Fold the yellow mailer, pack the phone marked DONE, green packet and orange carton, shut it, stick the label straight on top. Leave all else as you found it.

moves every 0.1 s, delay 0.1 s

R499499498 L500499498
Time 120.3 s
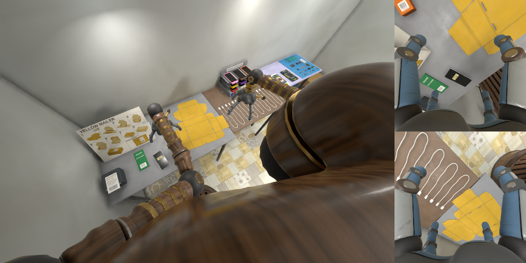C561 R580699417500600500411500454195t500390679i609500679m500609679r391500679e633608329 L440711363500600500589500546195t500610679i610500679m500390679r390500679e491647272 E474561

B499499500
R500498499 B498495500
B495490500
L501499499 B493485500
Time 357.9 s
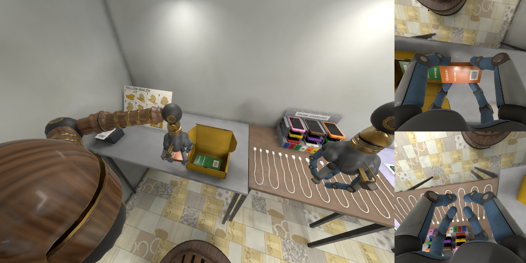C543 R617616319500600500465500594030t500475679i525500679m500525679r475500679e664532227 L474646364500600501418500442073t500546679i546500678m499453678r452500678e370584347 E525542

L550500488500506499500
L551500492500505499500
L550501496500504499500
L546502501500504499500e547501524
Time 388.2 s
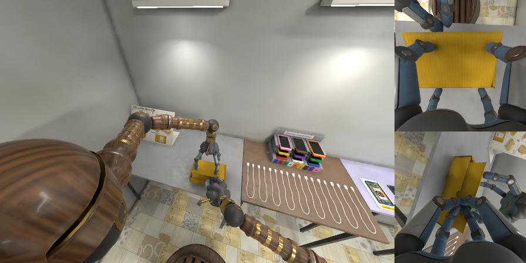C543 R518695351475559577554442561012t500488679i513500680m498519682r487500680e622657241 L514695385491592461416472453160t500590679i591501679m501411679r411501679e428597375 E525542

Rm502493497 Lm501503500r500501500
Rm502492497 Li498499500
Rm501495498
R502498498500499499500t500498500i502500499m501500499r499500499 L500501498502500500500i497499500m501502501r499500500
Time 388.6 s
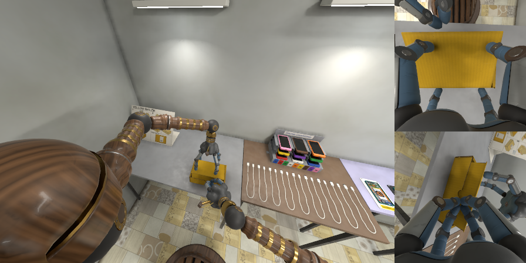C543 R518695349475559577554443561006t500488679i513500680m500514680r487500680e623656239 L514695385491592461416473453160t500590679i591501679m501411678r411501679e428597375 E525542

R511495495499495496500t500496500i503500499m500502499r498500499 L500503496505500500500r500499500
R519491493498490494500 L499505495508500499500m500502501
R523489492498488492500t500498500m500502500r498500500 L499506495510500498500r500499500
R524489492498487492500e540454519 L499506495510500498500
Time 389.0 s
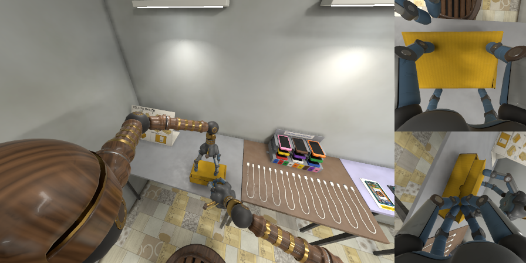C543 R524692347472562573543440567011t500484679i515500679m500515679r485500679e631650242 L514697384493595469416478451160t500590679i590500678m501411679r411500679e426596375 E525542

R524489492498487492500e538449520 L499505496510500499500i497499501m500502500
R523489492498488492500e534447519 L499505497509500499500
R523490492497488491500e530446519 L499504497507500499500m500501500
R523490492497488491500e527444518 L499503497506500499500
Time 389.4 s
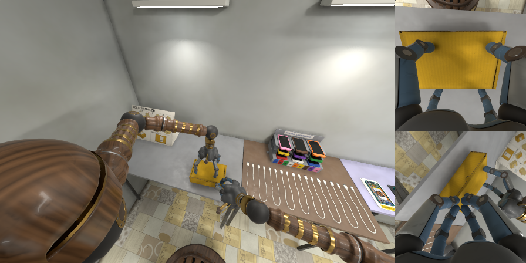C543 R534688344467568566522438575012t500484679i516500679m500515679r484500679e647629249 L514699383496598482415487448159t500590679i590500679m500412679r411500679e421595374 E525542

R523489492498488492500 L499503497506500499500i498499501
R521490493498488492500 L500503497505501499500
R513493495498493495500 Lm500500501e504497502
L500502498502500501500
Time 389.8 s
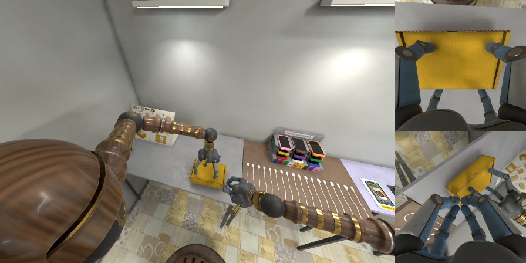C543 R543684341465574558501439579012t500484679i516500679m500516679r484500679e657605255 L514700383498599489415492448159t500590679i589500679m500411679r411500679e419595373 E525542

Lm501500500
hold
R500500499 Li500499500
Lm501499500
R500501499
Lm501499500
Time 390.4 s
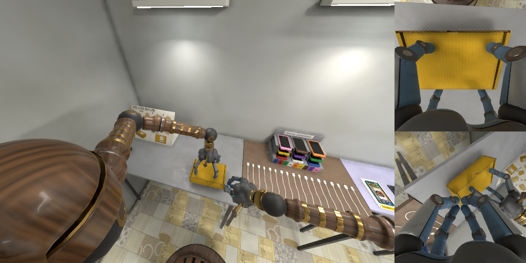C543 R544684341465574557500439579012t500484679i516500679m500516679r484500679e658602256 L514699383498599489415492448159t500590679i589500679m500411679r411500679e419593374 E525542

Li501499500
Li501499501
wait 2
R498498499502498499500t500495500i505500500m500506500r495500500 L501485507499501502500i502499501
R496496500504496499500t500489500i511500500m500511500r489500500 L503469515497504502500t500497500i498500500m500502500r503500500
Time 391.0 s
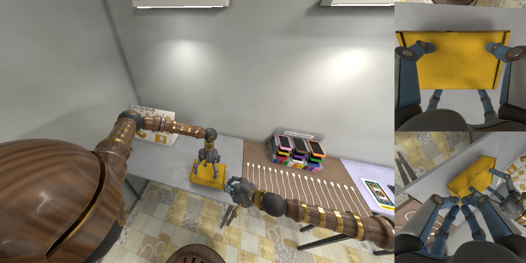C543 R544684341465574557500439579012t500484679i516500679m500516679r484500679e658602256 L514699383498599488415492448160t500590679i589500679m500410679r411500679e419593374 E525542

R495494501504496498500t500484500i516500500m500516500r484500500 L505467516497508501500t500491500i491501500m500499500r509500501
R495494500504497498500t500482500i519500500m500518500r481500500 L504475512498512500500t500488500i490501499r512500500
R495495500504496498500t500482500i519500501m500519501r480500501 L502482509500515500500i489500500r512500500e511486505
R495495500504496499500t500482500i519500501m500520501r480500501 L502487507501517499500t500494500i489500500r511500500
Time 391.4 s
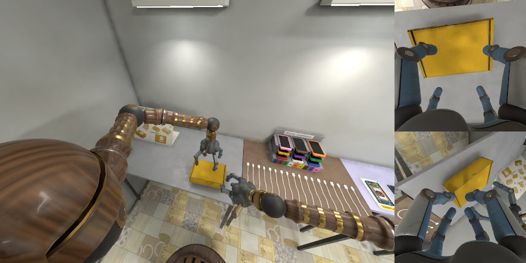C543 R541682341463572560494434575047t500466679i533500678m500532679r468500678e657602257 L515686390495599485408489461151t500580679i582500679m500409679r420500679e421587375 E525542

R495495500504496499500t500482500i519500500m500520500r481500500 L502489508502518498500t500497500i488500500r512500500
R494495500504496498500t500482500i519500500m500520500r481500500 L502490507502518498500t500496500i488500500r512500500
R494494500504496498500t500482500i520500500m500519500r481500500 L502490507501518498500t500495500i488500500r512500500
R495494501504497499500t500482500i520500500m500519500r481500500 L502490507501518498500t500494500i488500500r512500500e505492502
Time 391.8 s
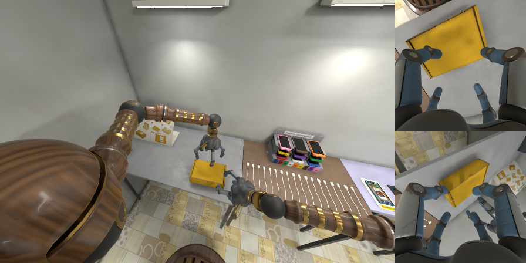C543 R539680342461569561487430571092t500444679i555500679m500555679r445500679e657602257 L516682393494599488401492488146t500575679i568500679m500409679r433500679e423583377 E525542

R495495501504497499500t500482500i519500500m500519500r481500500 L502489507502518498500t500493500i488500500r512500500e507489503
R495495500504496498500t500482500i519500500m500519500r481500500 L503489506502518499500t500490500i488500500r512500500
R495495500504496498500t500482500i519500500m500519500r481500500 L502490506501518499500t500488500i487500500r512500500
R495495500504496499500t500482499i519500499m500519499r481500499e500495504 L502489507501518498500t500488500i487500500r512500500
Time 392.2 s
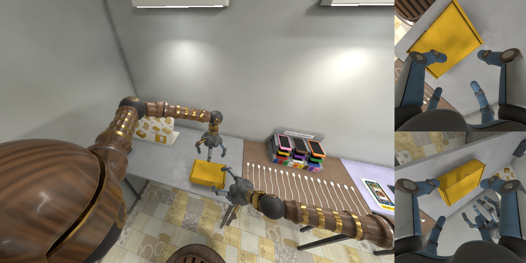C543 R537677343460566563482427565137t500421679i578500679m500578680r422500679e657602258 L517677397493599492402495517136t500565679i554500679m500409679r447500679e424579377 E525542

R495495500504496499500t500484499i519500499m500519499r481500499 L502489507501518498500t500488500i487500500r512500500
R495495500504497498500t500482499i519500499m500519499r481500499 L502489506502518498500t500487500i487500500r513500500
R495495500504497498500t500484501i518500500m500518500r482500500 L502490506502518498500t500487500i487500500r513500500
R495494500504496498500 L502490506501518498500t500487500i489500500r511500500e503495501
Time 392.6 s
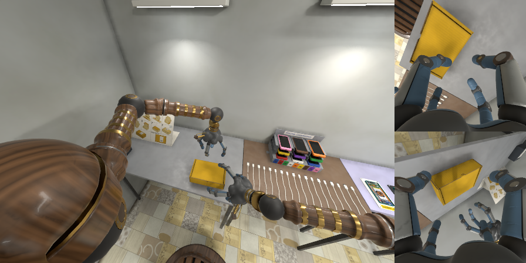C543 R535675343458563565476423560183t500399679i601500679m500601679r399500679e657601259 L518673401495600496410497544121t500550679i539500679m500409679r461500679e424576378 E525542

R495495500504496499500t500495500 L502489507501518498500t500487500i494500500r506500500e503494501
R495495501504496499500t500498499 L502489507501518498500t500487500i496500500r504500500e503494501
R496495501504496498500 L502490506501518498500t500498499i495500498m500504500r505500498e500495500
R496494500504497498500t500499500 L502490506502518498500t500497497i491500496m500512500r509500496e500497500
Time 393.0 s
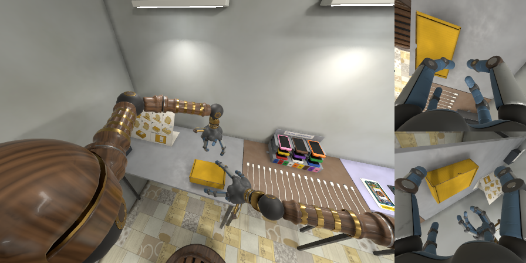C543 R532673344455560566471421553195t500391679i610500679m500610679r390500679e657601260 L519669404497600498426499567105t500534679i531500679m500409679r469500679e424573378 E525542

R495495500504497499500 L502489507502518498500t500497500i499500500m500504500r501500500e500497500
R495496500504496499500 L502490506501517498500t500497501i502500501m500506500r498500501e501497501
R497496500 L501493504501510499500m500508500
Lt500498501m500511500
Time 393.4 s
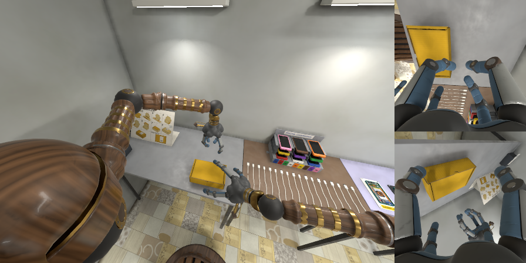C543 R531670344453558567467418547195t500390679i610500679m500610679r390500679e657599261 L520664408499600501446499584095t500532679i528500679m500417679r472500678e423569378 E525542

R500498499501500500500 L500498499500500500500t500498500m500511500
L499500498m500511500
Lm500512499
Lm500512500
